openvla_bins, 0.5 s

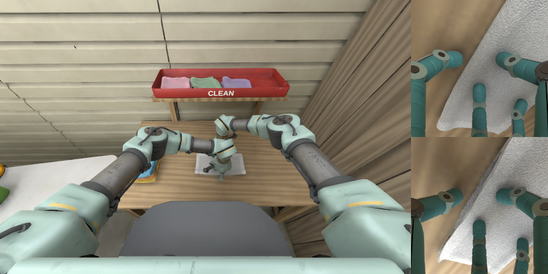R 85 103 819, 0 69 72, -3 72 -69, 44, tips 0 -30 147, 26 15 147, -26 15 147. L 80 188 745, 0 60 80, -85 -43 32, 44, tips 0 30 146, 26 -15 147, -26 -15 146. Base. Head 0 48. Camera 701, 0 -67 -75

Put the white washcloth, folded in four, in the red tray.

127 129 129 128 128 128 55 128 134 126 121 124 125 134 124 125 128 128 129 128 128 128 66 128 125 129 125 129 128 131 130 129 128 128 128 128 128
